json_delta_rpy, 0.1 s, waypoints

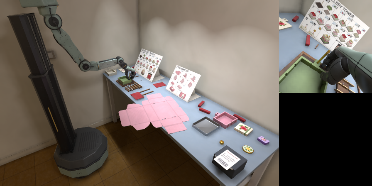R 637 241 57, -5 1 -100, 93 36 -4, 16, tips 20 39 148, 31 73 150, 9 73 150, -13 49 78. Base. Camera 507 -1412 824, 12 86 -50, 99 -16 -5

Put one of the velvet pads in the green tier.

{"arm": {"position": {"x": 0.0, "y": 0.0, "z": 12.9}, "rotation": {"roll": -0.1, "pitch": 0.4, "yaw": 0.2}, "thumb": {"thumb_x": 0.0, "thumb_y": 0.3, "thumb_z": 0.0}, "index": {"index_x": -0.3, "index_y": 0.7, "index_z": -0.9}, "middle": {"middle_x": 0.0, "middle_y": 0.4, "middle_z": 0.0}, "ring": {"ring_x": -0.6, "ring_y": -1.0, "ring_z": 1.1}}, "base": {"forward": -0.4, "left": 0.0, "turn_left": -0.1}}
